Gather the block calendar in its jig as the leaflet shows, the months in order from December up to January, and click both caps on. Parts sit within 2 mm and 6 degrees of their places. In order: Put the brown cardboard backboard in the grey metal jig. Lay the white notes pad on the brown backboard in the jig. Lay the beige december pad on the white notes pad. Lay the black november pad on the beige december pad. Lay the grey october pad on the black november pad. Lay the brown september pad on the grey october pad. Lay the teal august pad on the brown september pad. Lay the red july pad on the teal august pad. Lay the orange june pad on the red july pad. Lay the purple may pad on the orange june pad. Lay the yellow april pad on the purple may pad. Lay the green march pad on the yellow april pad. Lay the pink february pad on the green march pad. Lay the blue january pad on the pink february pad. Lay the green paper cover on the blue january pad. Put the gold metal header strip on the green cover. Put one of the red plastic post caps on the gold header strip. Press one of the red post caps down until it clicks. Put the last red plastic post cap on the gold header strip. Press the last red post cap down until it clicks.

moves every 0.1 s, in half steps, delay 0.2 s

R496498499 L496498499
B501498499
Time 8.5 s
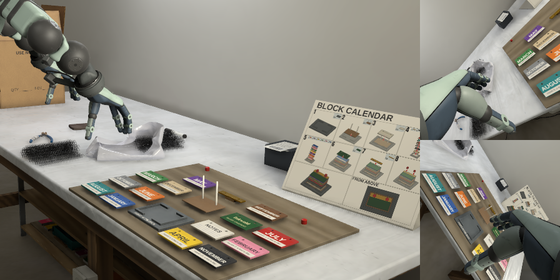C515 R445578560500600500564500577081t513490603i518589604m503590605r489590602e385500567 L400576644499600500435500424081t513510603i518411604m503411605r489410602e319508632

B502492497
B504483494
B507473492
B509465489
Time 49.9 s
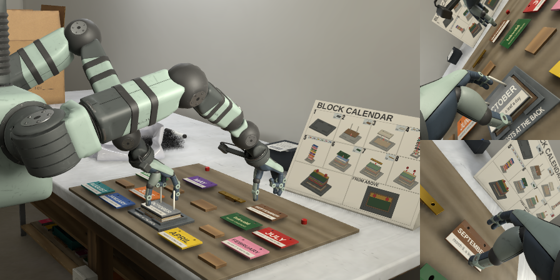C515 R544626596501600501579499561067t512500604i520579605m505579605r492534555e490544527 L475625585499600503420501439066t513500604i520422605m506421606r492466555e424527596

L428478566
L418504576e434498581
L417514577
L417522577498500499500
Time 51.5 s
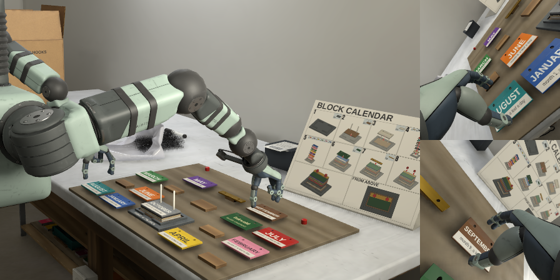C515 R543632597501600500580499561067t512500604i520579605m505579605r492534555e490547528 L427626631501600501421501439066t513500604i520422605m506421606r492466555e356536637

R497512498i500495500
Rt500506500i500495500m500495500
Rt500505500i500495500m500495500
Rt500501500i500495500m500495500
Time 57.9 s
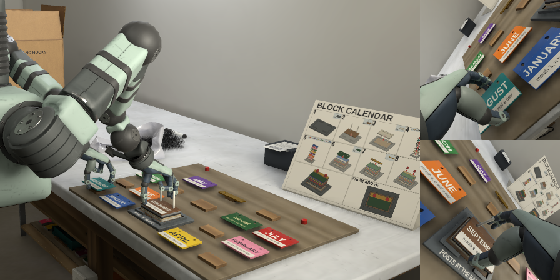C515 R472626589503600500579498561067t512500604i520579605m506579605r492534555e466523537 L428633630501600501420501440055t513494604i520427605m506427605r492465549e359539639

R590484456500500503500 L577464428e628444440
R598506452 L577466428e614454432
R595512453 L575466430e597464428
R595514453 L575468427500500500500e588472427
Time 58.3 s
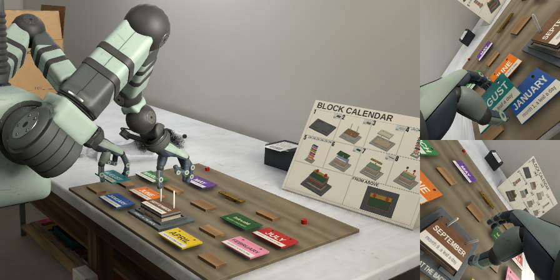C515 R485615583503600500579498561067t512500604i520579605m506579605r492534556e473516523 L442624618501600501420501440055t513494604i520427605m506427605r492465549e384525630

R597516451502498501500 L575470427e577482428
R599520451 L575480427e571494431
R598520452 L573488433e565502437
R597518454 L558494446e552508449
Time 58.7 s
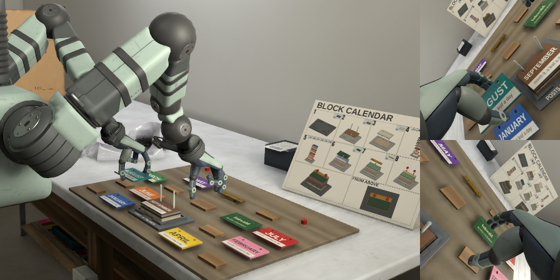C515 R506618574502600500579498561067t512500604i520579605m506579605r492534556e485520510 L458617603501600501420501440055t513494604i520427605m506427605r492465549e402519615

R594518454 L538498464e536510467
R593516456 L518500481e518508484
R588514459502500501500 Le507504495
R570512466
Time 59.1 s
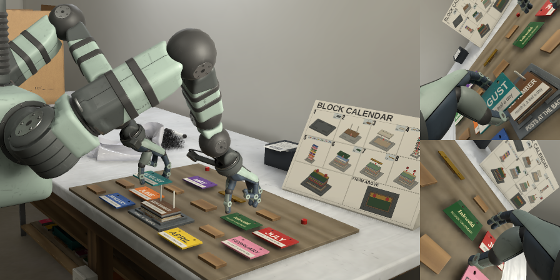C515 R527623564501600500579499561067t512500604i520579605m506579605r492534556e493526498 L470616591500600501420501440055t513494604i520427605m506427605r492465549e413519604

R550508475
R521502489
R505498497
hold
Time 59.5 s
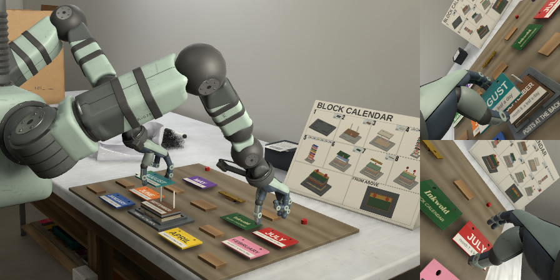C515 R543626556500600501579499561067t512500604i520579605m506579605r492534556e497532492 L471616590501600501420501440055t513494604i520427605m506427605r492465549e414519603

hold
L497498500
hold
R496498502 L496498502
R496498505 L495498503
R496498505
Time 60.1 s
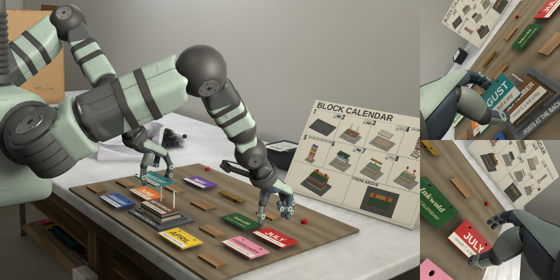C515 R544626556501600501579499561067t512500604i520579605m506579605r492534556e497532492 L471616590501600501420501440055t513494604i520427605m506427605r492465549e414519603

hold
hold
hold
R498524499501502498500 L510502487
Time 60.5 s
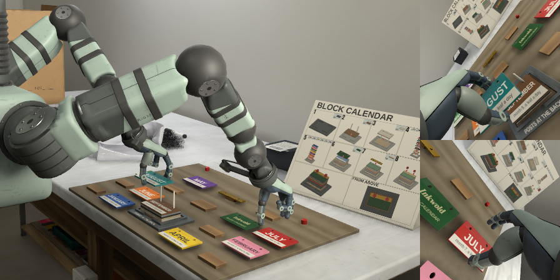C515 R544626557501600501579499561067t512500604i520579605m506579605r492534556e497532492 L471616591501600501420501440055t513494604i520427605m506427605r492465549e413519603

R500546500 L521504473
R501552498 L523508470
R501538498t500502500i500497500m500498500 L517508475
R497524500t500506500i500494500m500495500 L508508486
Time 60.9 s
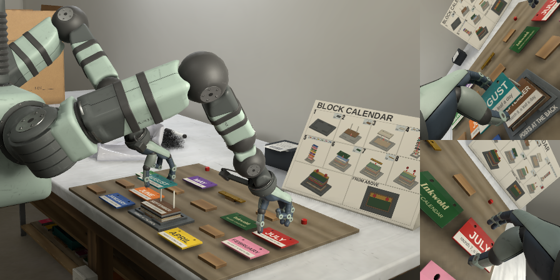C515 R544632557501600501580498560067t512500604i520579605m506579605r492534556e498535494 L474617588501600501420501440055t513494604i520427605m506427605r492465549e416520601

R494512501 L499508494500500500500
Rt500505500i500494500m500495500 L497512500
Rt500505500i500494500m500495500 L496514502
Rt500501500i500499500m500495500 L497518500
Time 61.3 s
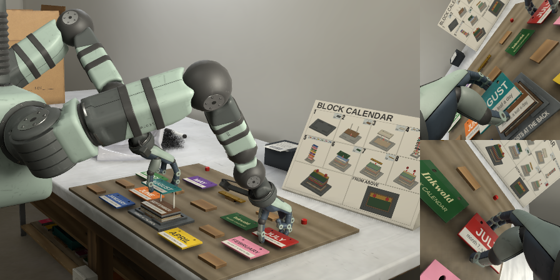C515 R544637556501600501580498560057t513504604i520574605m506575605r492534556e500539495 L476619585500600501420501440055t513494604i520427605m506427605r492465549e419522598

Rt500502500i500499500m500499500 L497524500
Rt500507500i499497500m500499499r500500499 L497532500
Rt500509500m500498499r500500497 L497538500
Ri499496500 L497534500
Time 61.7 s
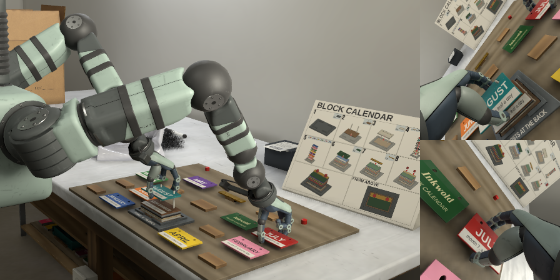C515 R544637556501600501580498560056t513504604i520572605m506572606r492534556e500539495 L476624585500600501420501440055t513494604i520427605m506427605r492465549e421524598

Ri500495500m500496500 L497528500t500494500i500503500
R497498500r500500498 L494518501t500498500i500501500m500501500
Rr500500498 L494510501t500501500i500499500m500499500
hold
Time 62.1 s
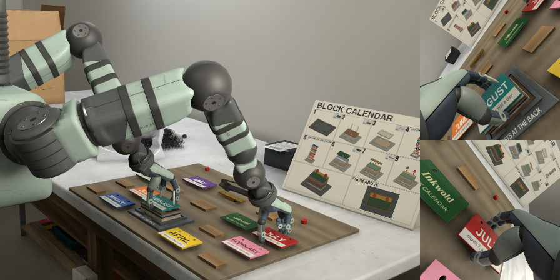C515 R544637556501600501580498560055t512505604i520572605m506573605r492534553e500539495 L476631585500600501420501440055t513494604i520427605m506427605r492465549e424529597

Rr500500498 Lt500501500i500499500m500499500
Lt500501500i500499500m500499500
Lt500503500i500497500m500497500
Lt500505500i500495500m500495500r500500502
Rt501508500r500501499 Lt500504500i500496500m500496500r500501504
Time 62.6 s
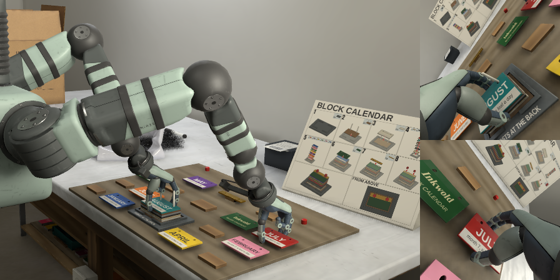C515 R544637556501600501580498560054t512505604i520572605m506572605r492534550e500539495 L475632585500600501420501440058t513496604i520426605m506426605r492465549e425530597

Li500498500r500501505
R497492500 L497490500r500501504
R493470502 L496464499r500500503e484482508
R479452507 L493436505e469464514
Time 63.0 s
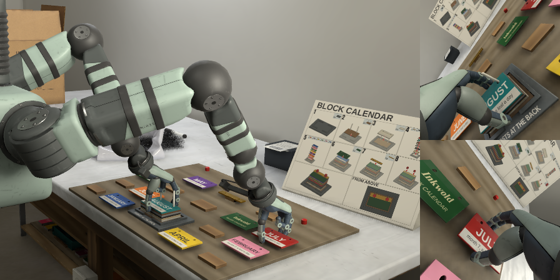C515 R544637556501600501580498560054t512505604i520572605m506572605r492535549e500539495 L475632585500600501420501440066t513500604i520421605m506421605r492466552e425530597

R448448518 L484422523
R421454530e481464511 L474428546
R406462536 L462460574
R405470537 L456494595500498500500
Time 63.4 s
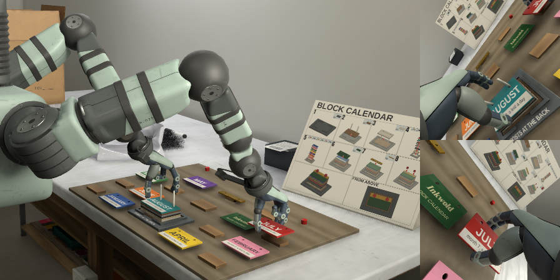C515 R539630558501600502580498560054t513505604i520572605m506572605r492535549e497533494 L475621587501600501420501440067t513500604i520421605m506421605r492466555e419523600

R404474539 L453514603
R402474538 L451522601
R400472536 L451526599e430532580
R400470536 L451528599
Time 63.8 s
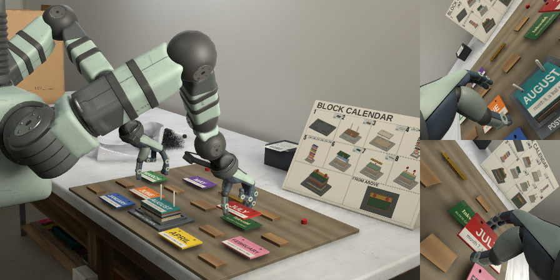C515 R522623565502600502580498561054t513505604i520572605m506572605r492535549e492525500 L468616603501600501421501439067t513500604i520421605m506421605r492466555e405520614

R400474536 L455528597
R400480536 L458526589
R402486538 L466520573
R411492532 L476512550
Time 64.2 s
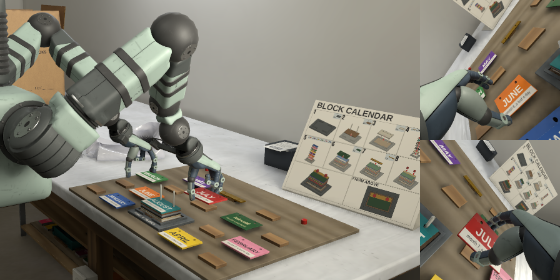C515 R499617574501600502579498561054t513505604i520572605m506572605r492535549e483518511 L457623626500600501421501439067t513500604i520421605m506421605r492466555e390526629

R430498524 L488504521
R452500516e478504531 L498500503
R477498507
hold
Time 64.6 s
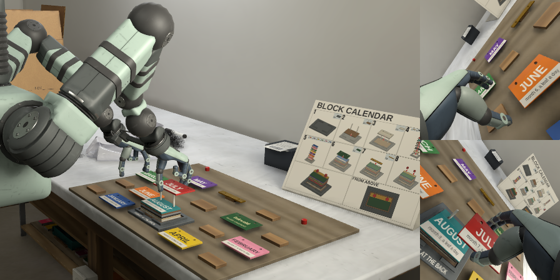C515 R481615581501600502579498561054t513505604i520572605m506572605r492535549e472515523 L451626638500600501421501439067t513500604i520421605m506421605r492466555e381531634

hold
hold
hold
hold
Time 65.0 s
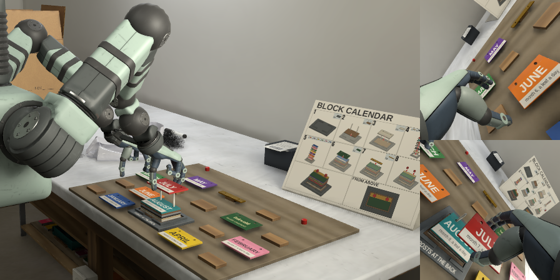C515 R478615582501600502579498561054t513505604i520572605m506572605r492535549e471516525 L452626638500600501421501439067t513500604i520421605m506421605r492466555e381531634

R501500496 L501498496
R502500494 L502498494
hold
hold
hold
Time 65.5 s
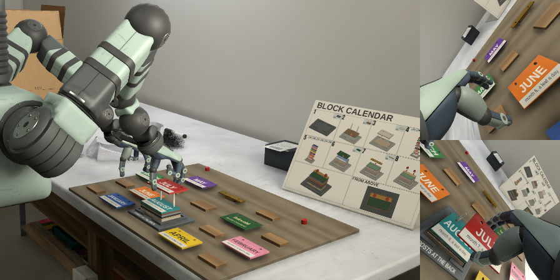C515 R478616582501600502579498561054t513505604i520572605m506572605r492535549e471516525 L452626638500600501421501439067t513500604i520421605m506421605r492466555e381530634

R488500516
R478504531500502500500
R475506532
R480508522 L498498499
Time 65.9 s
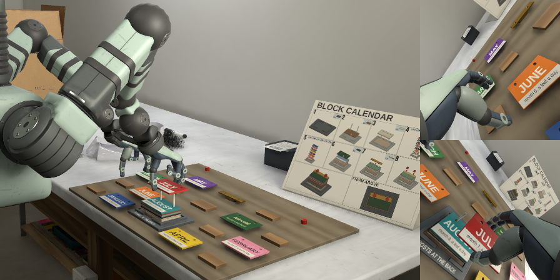C515 R477616583501600502579498561054t513505604i520572605m506572605r492535549e470516526 L452626637500600501421501439067t513500604i520421605m506421605r492466555e381530634

R489508511
R496510502
R501510498
R501514498
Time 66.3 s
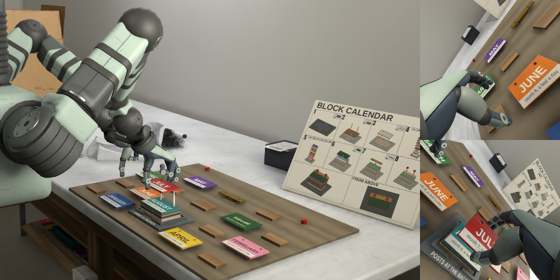C515 R473617589501600501580499560054t513505604i520572605m506572605r492535549e467518531 L452626638500600501421501439067t513500604i520421605m506421605r492466555e381530634

R500526497
R500536497
R500542497
R500538497t500506500i500497500m499498500
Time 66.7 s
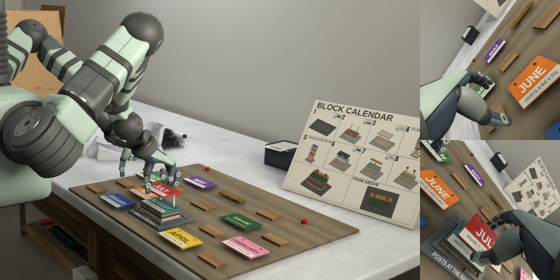C515 R473621589501600502580498560054t513505604i520572605m506572605r492535549e467521533 L452626637500600501421501439067t513500604i520421605m506421605r492466555e381530634

R497528498t500502500i500499500m500499500
R496512499t500499500i500501500m500501500
R497502498
R497500498t500499500i500501500m500501500
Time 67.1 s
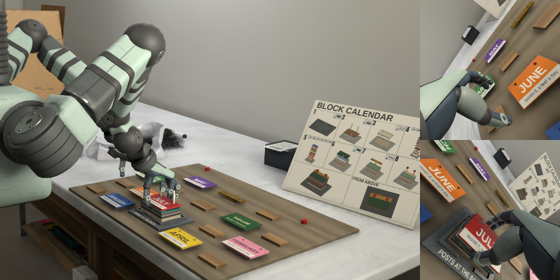C515 R473629589501600501580499560055t513505604i520572605m505573605r492535549e468526538 L452626637500600501421501439067t513500604i520421605m506421605r492466555e381530634

Rt500499500i500501500m500501500
Rt500497500i500503500m500503500
Rt500496500i500505500m500505500r500500502
Rr500499504
